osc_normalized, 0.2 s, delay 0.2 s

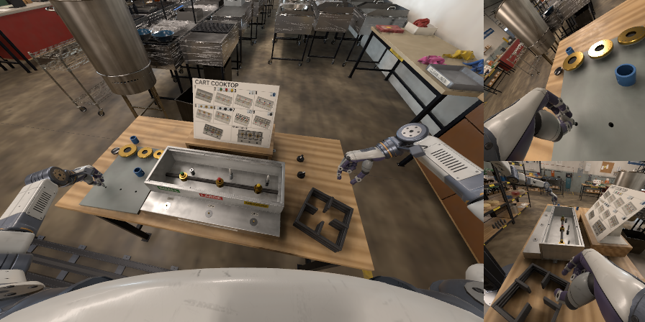R 442 -389 1012, -44 23 -87, 46 89 0, 17, tips 15 24 124, 15 70 125, 6 43 74, -10 40 66, -21 39 59. L 514 671 866, 0 1 -100, -94 -33 -1, 1, tips 15 -37 124, 24 -56 126, 6 -52 124, -9 -40 61, -21 -39 55. Base. Head 0 52. Camera 126 0 1524, 62 0 -79, 0 -100 0

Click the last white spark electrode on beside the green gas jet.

[0.000, 0.000, 0.000, 0.000, 0.000, 0.000, 0.64, 0.000, 0.000, 0.000, 0.000, 0.000, 0.000, 0.000, 0.000, 0.000, 0.000, 0.000, 0.000, 0.000, 0.000, 0.000, 0.035, -0.191, 0.214, 0.000, 0.000, 0.000, 1.00, 0.000, 0.000, 0.000, 0.000, 0.000, 0.000, 0.000, 0.000, 0.000, 0.000, -0.003, -0.010, -0.002, -0.004, -0.009, 0.000, 0.000, 0.000, 0.000, 0.000]
